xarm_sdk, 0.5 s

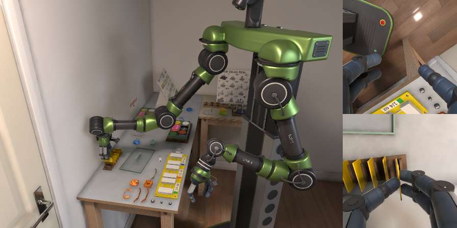R 643 -333 76, 3 5 -100, 50 86 5, 0, tips 0 -8 144, 12 6 146, -12 6 146. L 303 140 97, 0 0 -100, 97 25 0, 52, tips 0 35 145, 12 -34 147, -12 -34 147. Base. Camera 700 914 893, -30 -86 -42, -94 33 -1
right.set_servo_cartesian([643.2, -332.5, 76.0, 177.0, 0.0, 150.0])
right.set_gripper_position(0)
right.move_thumb(0.0, -7.9, 144.0)
right.move_index(11.5, 6.1, 145.9)
right.move_middle(-11.5, 6.1, 146.1)
left.set_servo_cartesian([303.4, 140.3, 97.1, -180.0, 0.1, 104.5])
left.set_gripper_position(354)
left.move_thumb(0.0, 35.4, 145.4)
left.move_index(11.5, -34.2, 146.6)
left.move_middle(-11.5, -34.2, 146.6)
base.move(0.0, 0.0, 0.0)

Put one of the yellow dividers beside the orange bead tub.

right.set_servo_cartesian([541.0, -393.0, 93.6, 141.0, -1.9, 151.2])
right.set_gripper_position(2)
right.move_thumb(0.0, 2.3, 138.8)
right.move_index(11.5, -2.1, 142.0)
right.move_middle(-11.5, -2.8, 142.3)
left.set_servo_cartesian([302.7, 139.4, 97.4, -180.0, 0.1, 104.5])
left.move_thumb(0.0, 35.6, 145.4)
left.move_index(11.5, -33.8, 146.5)
left.move_middle(-11.5, -33.8, 146.6)
base.move(0.1, -0.2, 0.0)
